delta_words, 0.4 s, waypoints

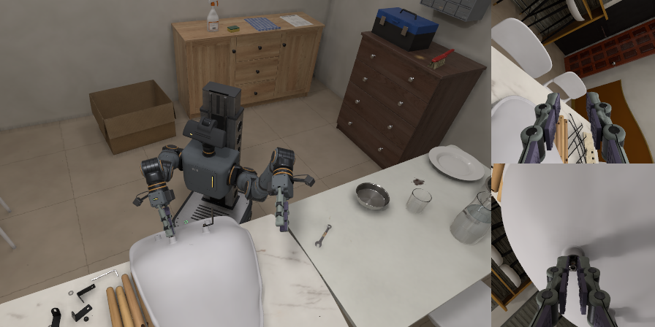R -207 944 682, 32 68 -66, 19 63 75, 9. L 152 748 582, -6 25 -97, -42 -88 -20, 30. Camera 1091, 4 67 74, 100 -6 0

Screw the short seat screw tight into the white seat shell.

R right 1 up 1 tipaway 18 cw 39 tipright 38 close 2 L near 1
